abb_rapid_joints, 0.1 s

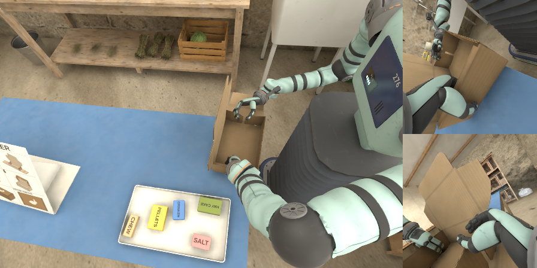R joints -6 15 -17 97 120 -37 -13, 388 -69 869, 10 99 -13, 99 -8 15, 20, tips 23 29 102, 18 62 105, 7 61 105. L joints 89 50 -125 104 32 -11 24, 434 145 827, 36 13 -93, 5 99 16, 12, tips 13 -33 102, 17 -58 105, 4 -58 105. Torso joints 300. Base. Camera 440 425 1616, 13 -47 -87, -99 -14 -7
T_ROB_R: MoveAbsJ [-5.7,15.0,-16.5,97.1,120.1,-37.3,-12.5], vmax, fine, tool0;
T_ROB_R: g_MoveTo 20.1;
T_ROB_R: Set_thumb [22.9,28.5,102.5];
T_ROB_R: Set_index [17.8,61.8,105.1];
T_ROB_R: Set_middle [7.1,60.6,105.0];
T_ROB_L: MoveAbsJ [88.6,49.7,-124.6,104.3,32.4,-10.8,24.2], vmax, fine, tool0;
T_ROB_L: g_MoveTo 11.7;
T_ROB_L: Set_thumb [13.2,-33.5,102.1];
T_ROB_L: Set_index [17.3,-57.9,104.6];
T_ROB_L: Set_middle [3.9,-57.6,104.6];
Set_torso [300.5];
Set_base [0.0,0.0,0.0];

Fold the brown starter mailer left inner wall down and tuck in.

T_ROB_R: MoveAbsJ [-5.9,14.0,-15.9,95.2,121.8,-38.8,-13.7], vmax, fine, tool0;
T_ROB_R: g_MoveTo 31.4;
T_ROB_R: Set_thumb [13.3,17.5,104.1];
T_ROB_R: Set_index [17.6,61.9,105.1];
T_ROB_R: Set_middle [3.6,61.7,105.2];
T_ROB_L: MoveAbsJ [88.9,50.1,-125.1,104.3,32.3,-10.2,23.9], vmax, fine, tool0;
T_ROB_L: g_MoveTo 0.5;
T_ROB_L: Set_thumb [15.4,-53.2,92.3];
T_ROB_L: Set_index [17.0,-44.9,100.6];
T_ROB_L: Set_middle [3.9,-47.6,100.6];
Set_base [0.1,-0.2,0.0];
